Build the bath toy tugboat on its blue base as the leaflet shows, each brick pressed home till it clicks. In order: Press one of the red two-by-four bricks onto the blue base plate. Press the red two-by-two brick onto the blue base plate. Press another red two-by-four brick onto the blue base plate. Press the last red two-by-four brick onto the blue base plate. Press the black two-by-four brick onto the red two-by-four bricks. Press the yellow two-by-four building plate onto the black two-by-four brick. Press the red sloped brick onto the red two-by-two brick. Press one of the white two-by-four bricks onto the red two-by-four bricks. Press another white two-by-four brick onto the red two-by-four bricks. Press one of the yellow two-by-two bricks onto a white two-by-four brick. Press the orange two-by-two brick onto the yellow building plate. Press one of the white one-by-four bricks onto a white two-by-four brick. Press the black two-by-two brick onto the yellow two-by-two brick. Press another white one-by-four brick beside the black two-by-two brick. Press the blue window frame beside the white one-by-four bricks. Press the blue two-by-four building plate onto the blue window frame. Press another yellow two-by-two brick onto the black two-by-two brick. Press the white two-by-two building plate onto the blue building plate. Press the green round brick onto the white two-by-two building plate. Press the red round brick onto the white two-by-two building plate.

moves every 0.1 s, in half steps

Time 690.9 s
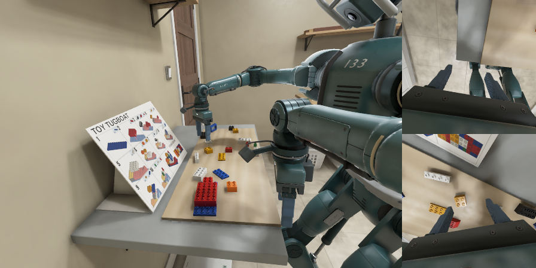C519 R496583476500600499456501590075e565519506 L540581343500600500528500596076e553522268

R496520643502548500500e530504520
R497524641502546500500
R498524634502544500500
R498522616500538500500
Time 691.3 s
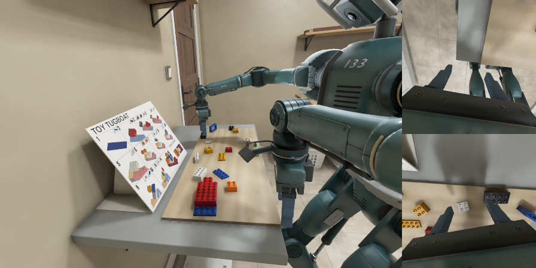C519 R495588507501600500490500599075e569521509 L541581343500600500528500596076e553522268

R498522591500530502500
R496516561502520501500
R496510536502512500500
R498504517502506500500
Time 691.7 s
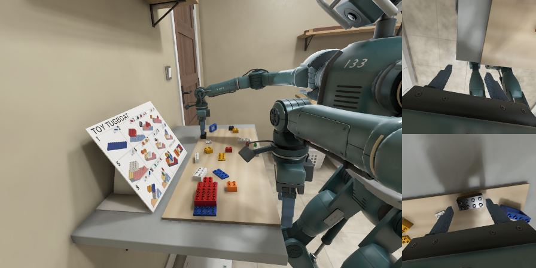C519 R495591521500600500507500600075e567523508 L541581343500600500528500596076e553522268

hold
hold
hold
hold
R502510500
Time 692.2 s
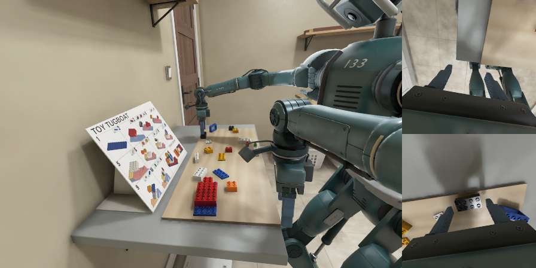C519 R495592522500600500508500600075e567523508 L541581343500600500528500596076e553522268

R502520500
R502526500
R500526500
R500518500
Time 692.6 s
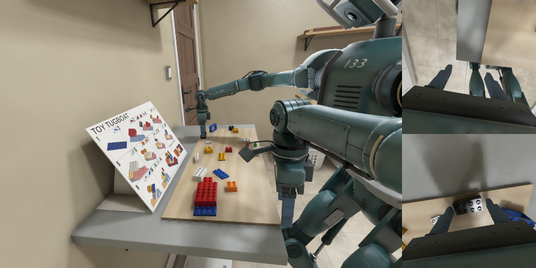C519 R495596522500600500508500600075e567525507 L541581343500600500528500596076e553522268

R500512500500500500476
hold
hold
hold
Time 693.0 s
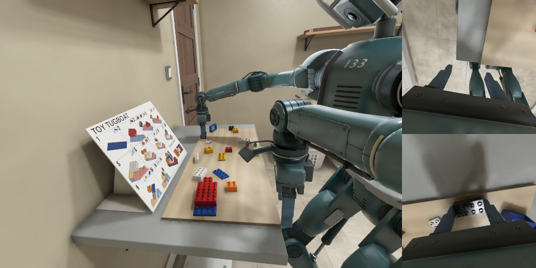C519 R495598522500600500508500600063e567526507 L541581343500600500528500596076e553522268

hold
hold
R500492498
R500484490500498500500
R501472471500492500500
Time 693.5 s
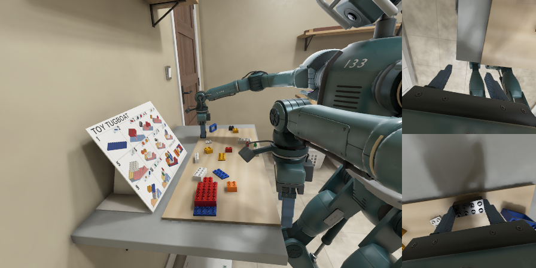C519 R495596521500600500507500600062e567525507 L541581343500600500528500596076e553522268

R500460451500486500500
R500452424498478500500
R501448397498472500500
R501448378500466500500e496474499 Le500502500
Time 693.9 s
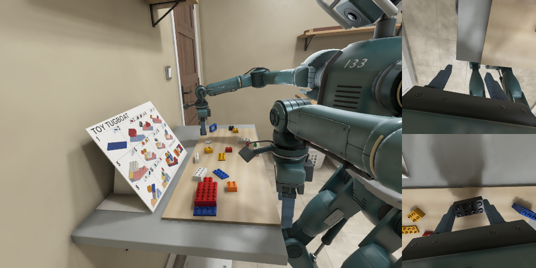C519 R495587505500600500492500600062e570521509 L541581343500600500528500596076e553522268

R500448366500462498500e481476488
R499458360500462498500e468480479
R499468360500462500500
R501480360500460500500
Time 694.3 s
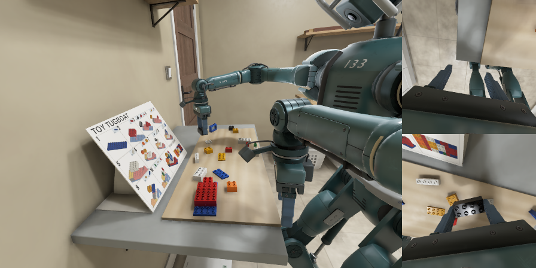C519 R495577476500600501464499593062e564516506 L541581343500600500528500596076e553523268

R501492362498460499500
R501500360498460499500
R499500362500460500500
R499500362500460500500e440490430
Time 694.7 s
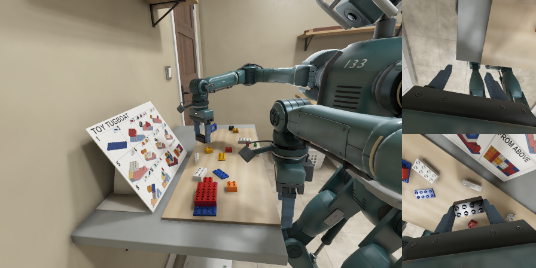C519 R495576446500600500437500578062e552516495 L541581343500600500528500596076e553523268

R499500362500462500500e442490424
R499500362498462500500
R499500360498462500500
R499504362500460500500
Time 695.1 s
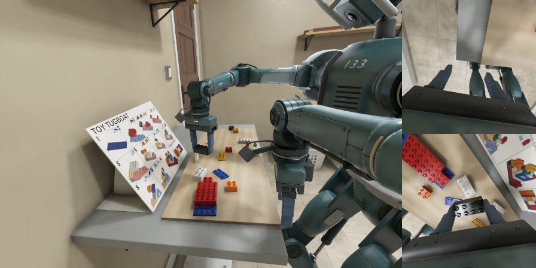C519 R495576416500600500418500557062e540515476 L541581343500600500528500596076e553523268

R501506362500460500500
R501516362500460500500
R499526362499462502500
R498534373499464502500
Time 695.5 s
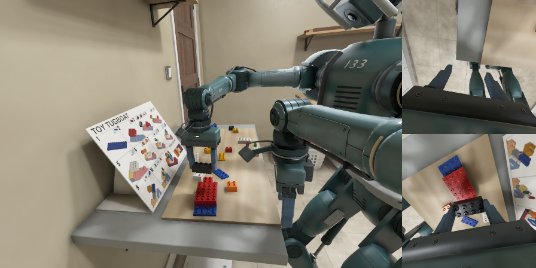C519 R496579386501600500405500530062e533518451 L541581343500600500528500596076e553523268

R499538387500468500500
R499540412500476500500
R499540438499482502500
R498538467499490502500
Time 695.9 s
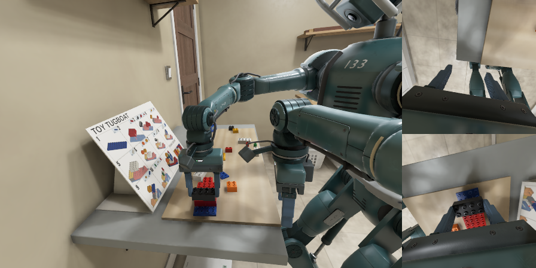C519 R496588366500600500401500511062e533523430 L541581342500600500528500596076e553523268

R497534486
R498526499
R500516500500500500500
hold
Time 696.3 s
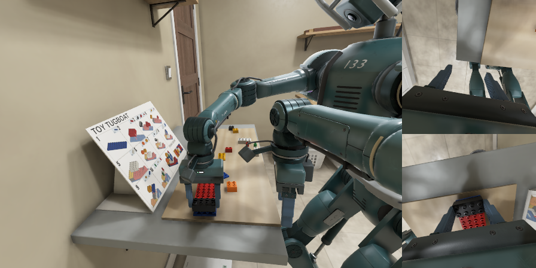C519 R495593364500600500400500509062e534526428 L541581343500600500528500596076e553523268

hold
hold
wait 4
R501504504
R500508508
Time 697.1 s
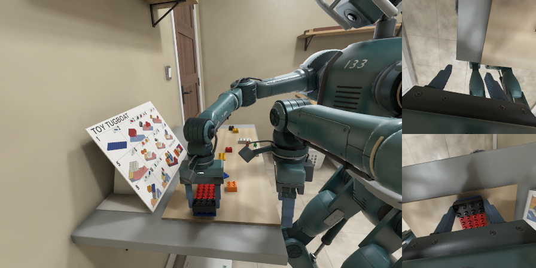C519 R496594364500600500400500509062e534527428 L541581343500600500528500596076e553523268

R499510506
R500510502
R502514500
R502518501
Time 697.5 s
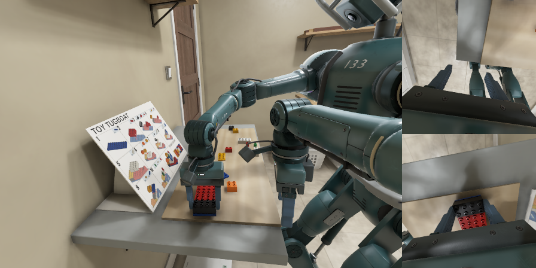C519 R496596365500600500400500509062e534528429 L541581343500600500528500596076e553523268

R502526501501498498500
R505532503
R505530503
R505526503
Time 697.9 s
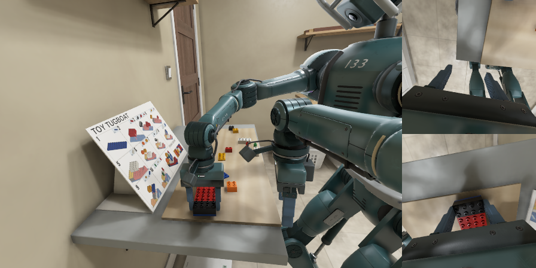C519 R496596365500600500400500509062e534528428 L541581343500600500528500596076e553523268

R502514501
R500502500500500500500
R500498500
hold
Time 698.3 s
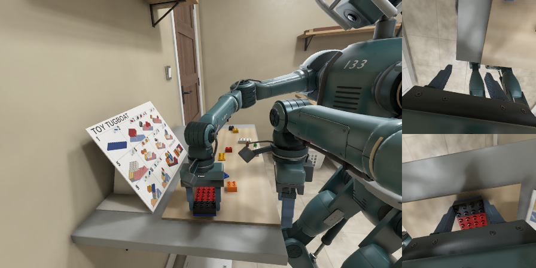C519 R496596365500600500400500509062e534528429 L541581343500600500528500596076e553523268

hold
hold
R500500500500500500510
R500500500500500500509
hold
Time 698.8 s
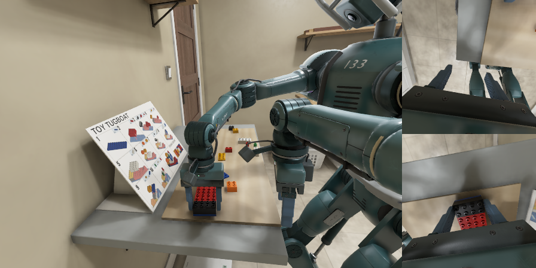C519 R496596365500600500400500509071e534528429 L541581343500600500528500596076e553523268

hold
hold
hold
R500488500
R500478502
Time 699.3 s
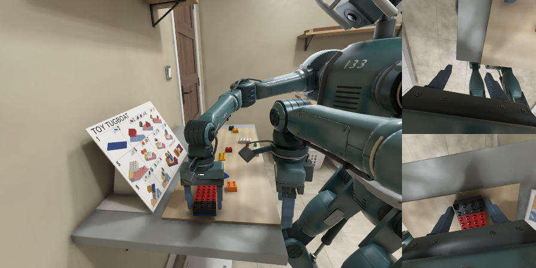C519 R496595365500600500400500509071e534527429 L540581343500600500528500596076e553523268

R503466512500494500500
R507460527500484500504
R511462555500472500500
R518470580500458498500
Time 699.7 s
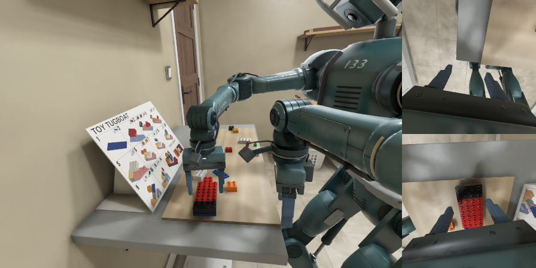C519 R497587374499600500400499493075e532523438 L541581343500600500528500596076e553523268

R524482607501444498500
R529494629502434500500
R532502640502428500500
R533502644502426500500
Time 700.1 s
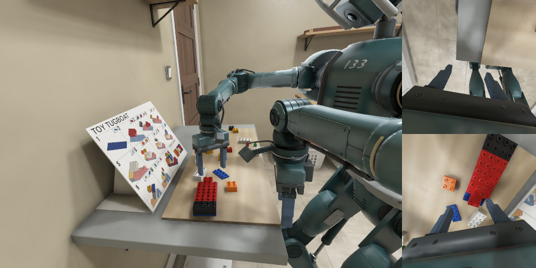C519 R504585401499600500416499446075e535520465 L541581343500600500528500596076e554523268

R533508642501426498500
R533514642501426498500
R532524640501426498500e575500611
R529530637502428500500e577500594
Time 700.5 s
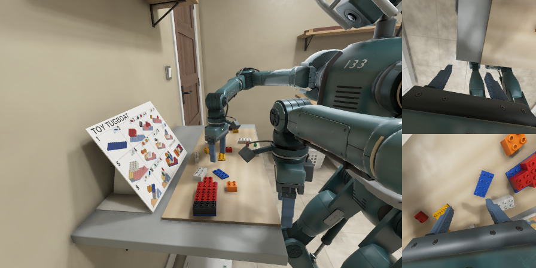C519 R510589432500600500456500410075e549520491 L541581343500600500528500596076e554523268

R525532618502438500500
R521530596502450500500
R516524564502466500500
R510516539502480500500
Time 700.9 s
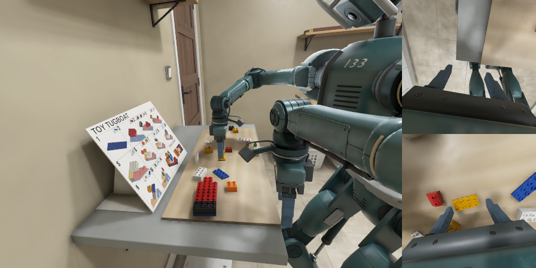C519 R515594450500600500487500401075e563521504 L541581343500600500528500596076e553522268

R504508517500490500500
hold
hold
hold
hold
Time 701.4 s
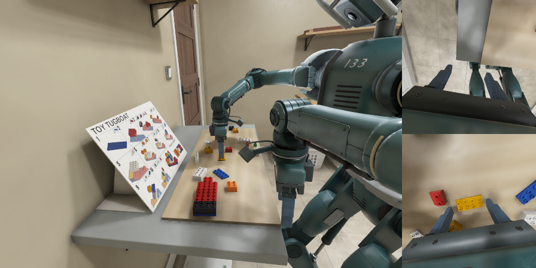C519 R515595451500600500490500401075e564521506 L541581343500600500528500596076e553522268

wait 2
R500506498
R500512498
R500518498
R500518500
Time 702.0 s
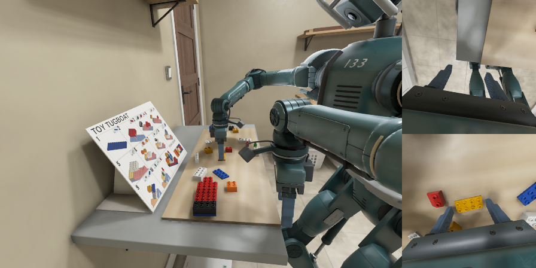C519 R515597451500600500490500401075e564522505 L541581343500600500528500596076e553522268

R500514500
R500508500500500500476
hold
hold
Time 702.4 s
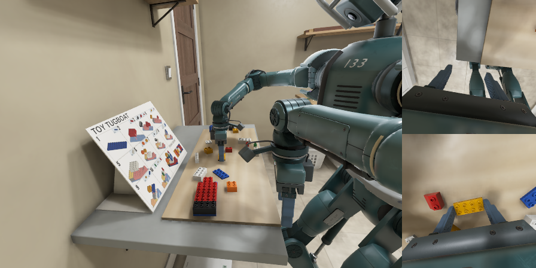C519 R515599451500600500490500401063e563523505 L541581343500600500528500596076e553522268

hold
hold
hold
R497484488500506500500
R493468471500514500500
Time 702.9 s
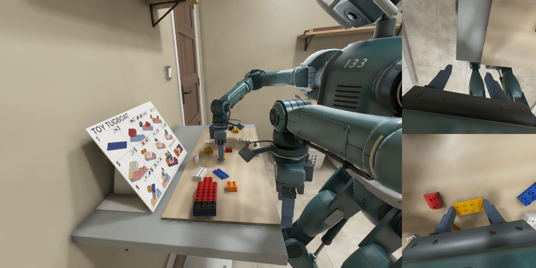C519 R514597449499600500487500401063e563523504 L541581343500600500528500596076e553522268

R487448446500528498500
R482436420500542498500
R475434391500556500500e432470432 Le500500500
R473444373500566500500e422470410
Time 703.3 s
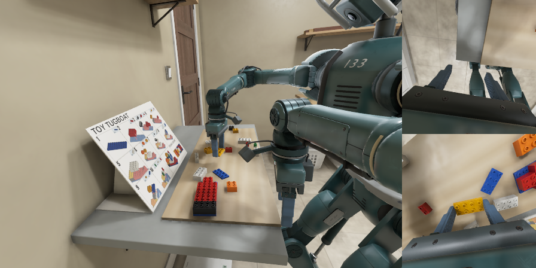C519 R510584430500600500454500411063e552518495 L541581343500600500528500596076e553522268

R471464363500572500500
R468486360498574500500
R468500360498574500500
R468506360498574500500
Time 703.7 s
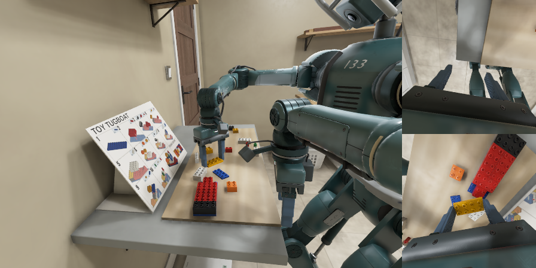C519 R503581399501600500414501448063e537517470 L541581343500600500528500596076e553523268

R470516361499572502500
R471528365499570502500
R472534385499562502500
R477536407499550502500
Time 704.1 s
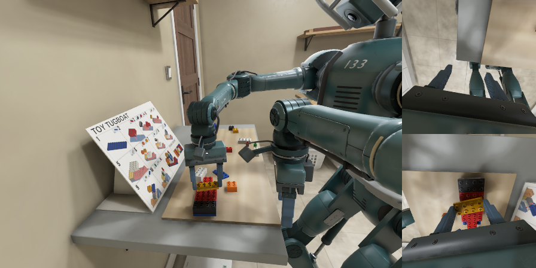C519 R498586372501600500400501494063e532521441 L540581343500600500528500596076e553523268

R482530436499536502500
R489522464500522502500
R492512485
hold
